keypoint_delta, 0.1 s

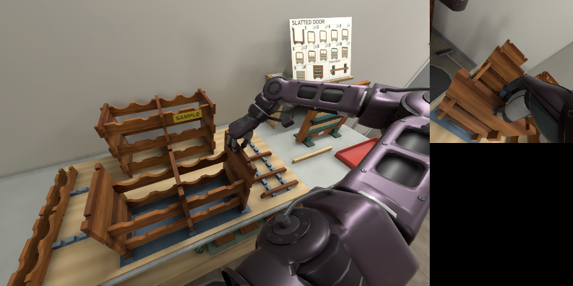R 75 349 356, -3 100 1, -94 -3 -33, 7, tips 13 29 104, 21 48 105, 6 49 105, -9 36 47, -17 33 47. Base. Head -42 42. Camera 1419, 0 67 74, 100 0 0

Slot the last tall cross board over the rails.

R499504501494501497506501501t503523490i497489496m499489495r500499501l501500500 B500500500
